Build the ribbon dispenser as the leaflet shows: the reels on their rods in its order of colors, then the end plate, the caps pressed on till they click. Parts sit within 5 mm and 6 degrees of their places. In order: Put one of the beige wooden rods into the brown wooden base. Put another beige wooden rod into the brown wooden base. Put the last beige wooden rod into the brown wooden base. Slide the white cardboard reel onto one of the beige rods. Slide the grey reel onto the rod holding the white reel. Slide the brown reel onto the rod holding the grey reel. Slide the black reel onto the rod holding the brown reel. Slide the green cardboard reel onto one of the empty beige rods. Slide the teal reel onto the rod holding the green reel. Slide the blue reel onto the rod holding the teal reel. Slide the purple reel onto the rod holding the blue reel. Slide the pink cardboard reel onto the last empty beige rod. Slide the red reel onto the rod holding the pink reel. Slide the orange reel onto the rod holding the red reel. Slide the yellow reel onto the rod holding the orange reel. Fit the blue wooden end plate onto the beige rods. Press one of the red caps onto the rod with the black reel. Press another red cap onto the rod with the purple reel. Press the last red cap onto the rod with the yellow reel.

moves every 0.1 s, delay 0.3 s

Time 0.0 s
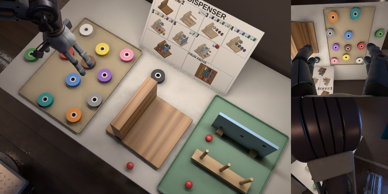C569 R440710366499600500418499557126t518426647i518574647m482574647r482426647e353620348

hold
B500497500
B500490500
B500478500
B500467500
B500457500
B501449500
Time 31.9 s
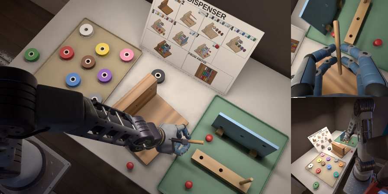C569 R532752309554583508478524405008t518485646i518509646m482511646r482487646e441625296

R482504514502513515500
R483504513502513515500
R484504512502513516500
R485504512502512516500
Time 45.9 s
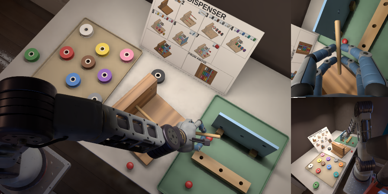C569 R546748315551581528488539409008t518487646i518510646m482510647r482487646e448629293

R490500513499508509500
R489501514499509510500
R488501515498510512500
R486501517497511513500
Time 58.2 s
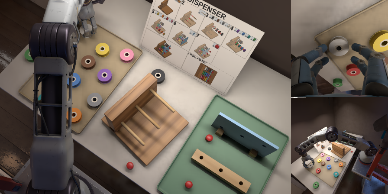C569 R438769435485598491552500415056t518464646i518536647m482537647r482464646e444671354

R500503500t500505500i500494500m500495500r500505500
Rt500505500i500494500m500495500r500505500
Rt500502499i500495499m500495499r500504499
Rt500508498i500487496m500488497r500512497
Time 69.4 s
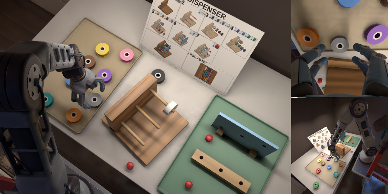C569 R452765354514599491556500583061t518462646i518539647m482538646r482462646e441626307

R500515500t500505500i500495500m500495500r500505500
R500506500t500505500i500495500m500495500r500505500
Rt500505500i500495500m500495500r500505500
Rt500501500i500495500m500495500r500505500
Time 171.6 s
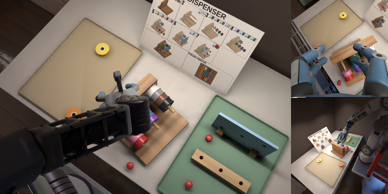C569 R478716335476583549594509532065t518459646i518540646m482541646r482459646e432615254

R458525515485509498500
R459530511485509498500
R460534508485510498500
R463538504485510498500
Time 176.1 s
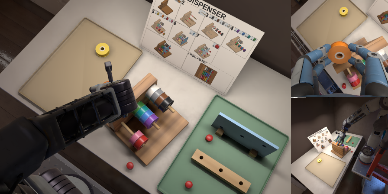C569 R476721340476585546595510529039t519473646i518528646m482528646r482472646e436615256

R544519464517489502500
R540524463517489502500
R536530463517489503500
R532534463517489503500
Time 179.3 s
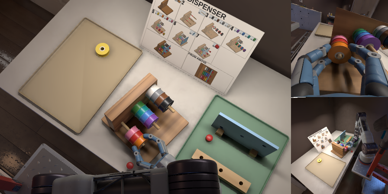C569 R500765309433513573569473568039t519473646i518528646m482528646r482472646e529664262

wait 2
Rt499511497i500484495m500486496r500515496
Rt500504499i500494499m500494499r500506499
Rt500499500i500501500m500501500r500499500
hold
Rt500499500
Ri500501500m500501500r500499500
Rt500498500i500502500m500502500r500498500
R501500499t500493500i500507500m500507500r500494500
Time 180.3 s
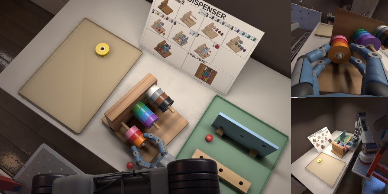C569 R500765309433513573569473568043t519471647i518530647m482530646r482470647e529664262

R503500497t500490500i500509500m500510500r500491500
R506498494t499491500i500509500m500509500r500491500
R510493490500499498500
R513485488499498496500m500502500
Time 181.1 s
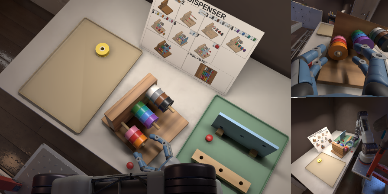C569 R505759304432519571565470570065t518459647i518541647m482541646r482459647e524656259

R492451527494493484500
R488457536495493484500
R483464543495493484500
R480472547494493484500
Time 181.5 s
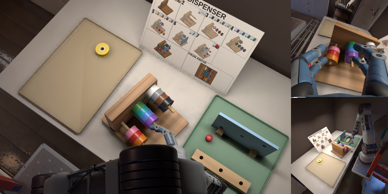C569 R505739310432540562551465578066t518459647i518541647m482541646r482459647e499633266

R478480550494494484500
R477485553495494484500
R476491554495493484500
R475495554494493484500
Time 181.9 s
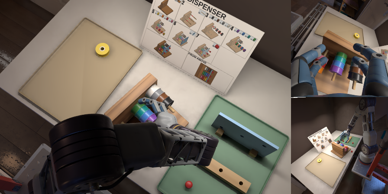C569 R497727328438560551534462586066t518459647i518541647m482541646r482459647e475622273

R475500554494494484500
R475502554495494484500
R475506553495493484500
R474509553495493484500
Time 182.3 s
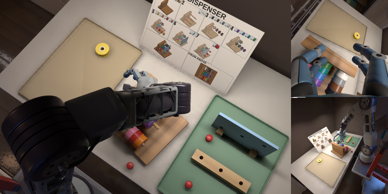C569 R487725350450577539516464592066t518459647i518541647m482541646r482459647e462619278

R474513553495494484500
R474515553495494484500
R474518552495493484500
R474521551495493484500
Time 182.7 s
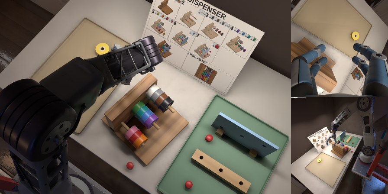C569 R478728369463588529500469595066t518459647i518541647m482541646r482459647e458619285

R475525548495493484500
R476529546495493484500
R477534543495493484500
R478538539495494484500
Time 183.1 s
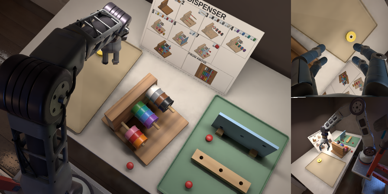C569 R468736389482597518485479597066t518459647i518541647m482541646r482459647e454624301

R482540531495494485500
R487540523496494487500
R492531514497496490500
R495520507499498494500
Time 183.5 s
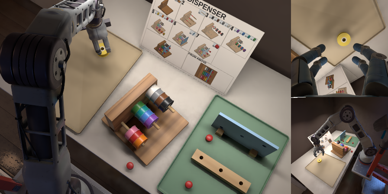C569 R458753408506599509471494595066t518459647i518541647m482541646r482459647e446638325

R498509502500499497500
R500504500
hold
hold
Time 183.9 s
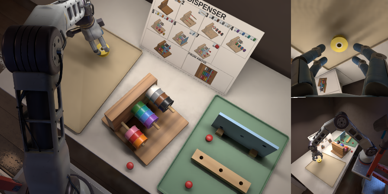C569 R457762412516599506467500594066t518459647i518541647m482541646r482459647e443644333

R501506500t500502500i500498500m500498500r500502500
R502514500t500505500i500495500m500495500r500505500
R503524500
R502528500t500505500i500495500m500495500r500505500
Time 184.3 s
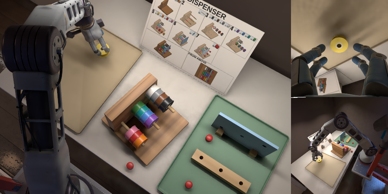C569 R457762411516598506467499594066t518459647i518541647m482541646r482459647e443644333

R501524500t500505500i500495500m500495500r500505500
R500515500t500505500i500495500m500495500r500505500
R500506500t500505500i500495500m500495500r500505500
Rt500505500i500495500m500495500r500505500
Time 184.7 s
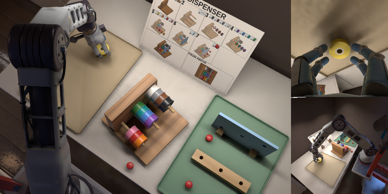C569 R457773412516598506467500594053t518466647i518535647m482535646r482465647e444649338

Rt500505500i500495500m500495500r500505500
Rt500500499i500499500m500499500r500505500
Rt500504499i500494499m500495499r500505499
R500496500t500509498i500486497m500487497r500512497
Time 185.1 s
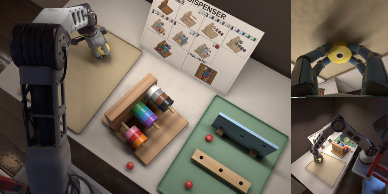C569 R457775412516598506467499594045t518470647i518531647m482531647r482470647e444650338

R500490500t500515496i500479494m500479494r500519494
R501479499500501502500i500479493m500479494r500520494
R503468498501502504500t500514496m500481494
R506457493503503507500i500480494
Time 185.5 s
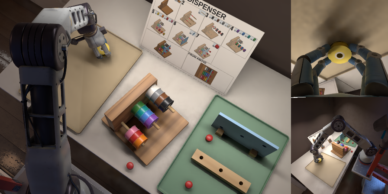C569 R457773411516598506467499594041t519472646i518529647m482528646r482472646e444649338

R508452487504504510500
R513451478504506513500
R517455471505506515500
R521460464505507515500
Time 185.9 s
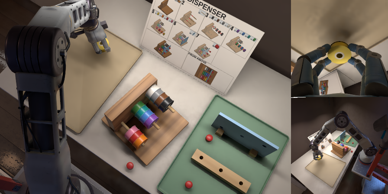C569 R459760410509599509470494595040t519472646i518528646m482528646r482472646e445643331

R522465459505507515500
R524470455505506515500
R526475453505506514500
R527480451504507514500
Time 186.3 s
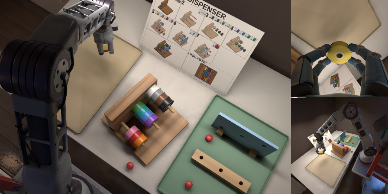C569 R465742397490598516481482597040t519472646i518528646m482528646r482472646e452630313

R527484450504507515500
R527487449505506515500
R527490448505506515500
R527494447505506514500
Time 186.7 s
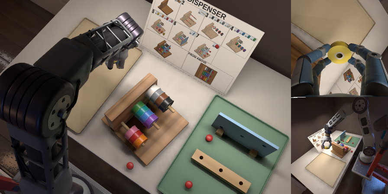C569 R475731378472593525495472596040t519472646i518528646m482528646r482472646e456622294

R527497447505506514500
R526500447504506515500
R527502447504506515500
R527505448505506515500
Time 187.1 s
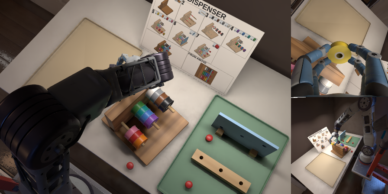C569 R486727356456582536510465593040t519472646i518528646m482528646r482472646e460619282

R526508448505506515500
R526512448504506515500
R526516448504506514500
R525520450505506514500
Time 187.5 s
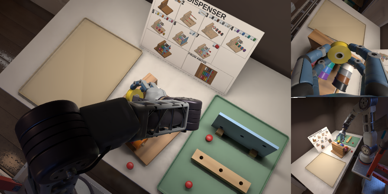C569 R496728335444568547527461588040t519472646i518528646m482528646r482472646e469620276

R524524451505506515500
R522530453504506515500
R521535456504506515500
R518542462505505515500
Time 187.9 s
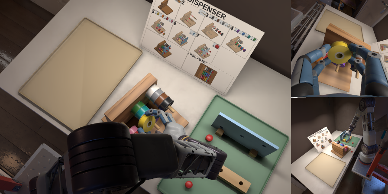C569 R508735312436549559545462581040t519472646i518528646m482528646r482472646e492629267

R515547468505506515500
R509548477505505514500
R505545484504505512500
R502535491503504508500
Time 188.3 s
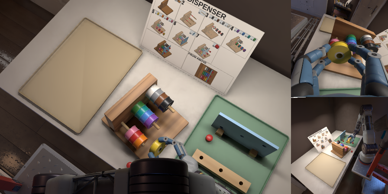C569 R515748298433532567558466574040t519472646i518528646m482528646r482472646e510642259

R501522495501503505500
R500510499
hold
hold
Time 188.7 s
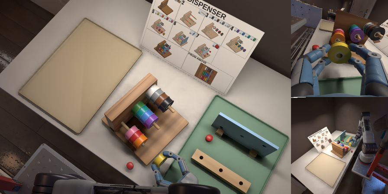C569 R518764292434518573568472568040t519472646i518528646m482528646r482472646e528663250

R496500504500499500500
R490500509501499501500
R482500517502499502500
R477500522502500502500
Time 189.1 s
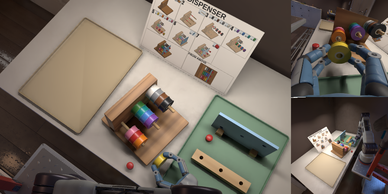C569 R518765292434517573568473568040t519472646i518528646m482528646r482472646e530665249

R477500522502500501500
R480500519501500501500
R484500515
R487499513
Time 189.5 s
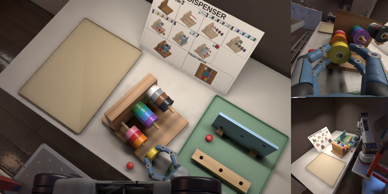C569 R510765299433514573568473568040t519472646i518528646m482528646r482472646e530665254

R487499513i501480494m501482495r501520494
R486500515
R485499515
R487498514
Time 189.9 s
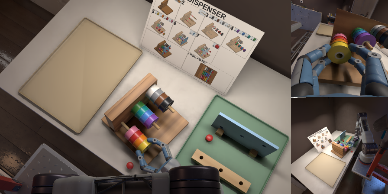C569 R503765305433513573569473568040t519472646i518528646m482528646r482472646e530665259

R490498510
R494499507
hold
hold
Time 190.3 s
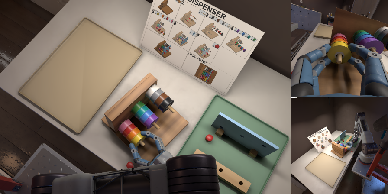C569 R498764311433513573569473568040t519472646i518528646m482528646r482472646e529663264

hold
Ri501480494m501482495r501520494
Ri501480494m501482495r501520494
Ri501480494m501482495r501520494
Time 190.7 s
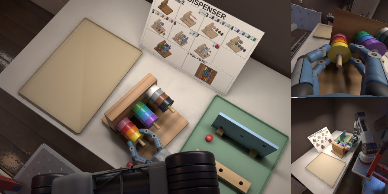C569 R497764313433513573569473568040t519472646i518528646m482528646r482472646e528663266

Ri501480494m501482495r501520494
Ri501480494m501482495r501520494
Ri501480494m501482495r501520494
Ri501480494m501482495r501520494
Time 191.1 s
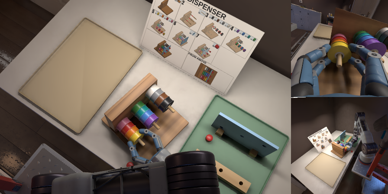C569 R497764313433513573569473568040t519472646i518528646m482528646r482472646e528663266

Ri501480494m501482495r501520494
Ri501480494m501482495r501520493
Ri501480494m501482495r501520493
Ri502480494m502482495r501520494
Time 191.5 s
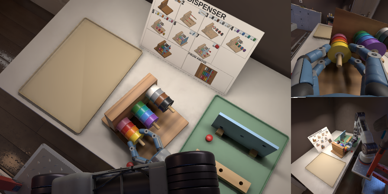C569 R497764313433513573569473568040t519472646i518528646m482528646r482472646e528663266

Ri502480494m502482495r502520494
Ri502480494m502482495r502520494
Rt499512497i501482495m501484496r501518495
Rt500505498i501492498m501493498r501508498
Rt501500500i500500501m500500501r500500501
R501500500t500499500i500501500m500501500r500499500
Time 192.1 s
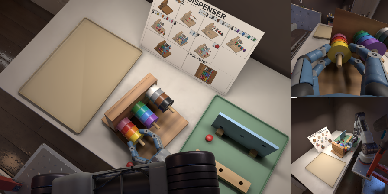C569 R497764313433513573569473568040t519472646i518529646m482528646r482472646e528663266

hold
Rt500499500i500500499m500500499r500500499
Rt500498500i500501500m500501500r500499500
Rt500494500i500505500m500506500r500494500
Rt499491500i500509500m500510500r500490500
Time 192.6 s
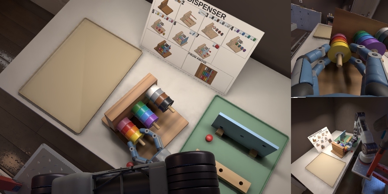C569 R497764313433513573569473568044t519470646i518531647m482530646r482470647e528663266

R501500498t500494500i500507500m500508500r500492500
R504501495t500497500i500504500m500504500r500496500
R509501490
R515501485
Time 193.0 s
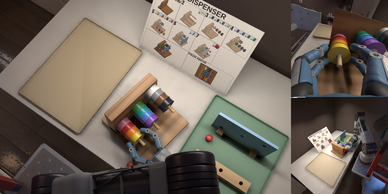C569 R497764313433513573569473568054t519464646i518535647m482535646r482465646e528663266

R520498483499499499500
R523495482497499497500
R526488486493500493500
R529482492489501490500
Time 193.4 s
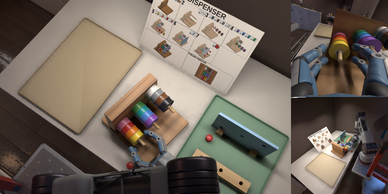C569 R501765308433513573569473568061t519462646i518538647m482539646r482461646e529663261

R530478499487500489500
R532478503486500488500
R532478506486500487500
R533478508486501487500
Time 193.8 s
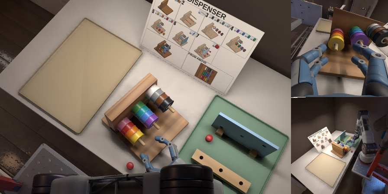C569 R512759303435528571566474571061t519462646i518538647m482539646r482461646e520652259

R534480511486501487500
R534481511486501487500
R533481512486500487500
R533482512485500487500
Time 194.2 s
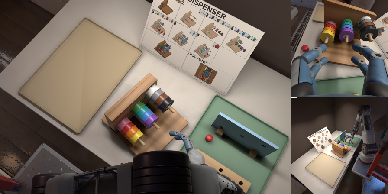C569 R526751305443553562561477576061t519462646i518538647m482539646r482461646e508640264

R534483513485501487500
R534484514486501486500
R534485514486500486500
R534485514486500487500
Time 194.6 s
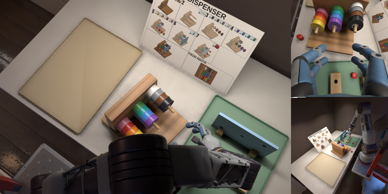C569 R538745309453572551558482580061t519462646i518538647m482539646r482461646e501635268

R534487515486501487500
R534489516486501487500
R534491516486500487500
R534494515486500487500
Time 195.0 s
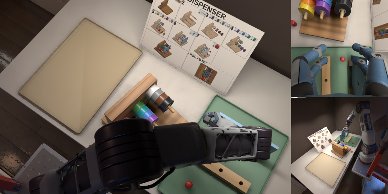C569 R553739314468588534555488582061t519462646i518538647m482539646r482461646e497633274

R531499515486501487500
R527505513487501488500
R519507510491500491500
R511507506494500494500
